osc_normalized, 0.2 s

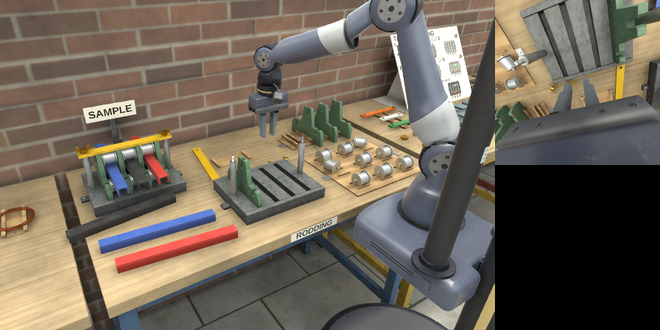R 482 235 163, 0 1 -100, 0 100 1, 24. Base. Camera -373 806 633, 75 -44 -50, -51 -86 0

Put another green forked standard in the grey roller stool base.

[0.139, -0.246, -0.009, 0.000, 0.000, 0.000, 0.56, 0.000, 0.000, 0.000]
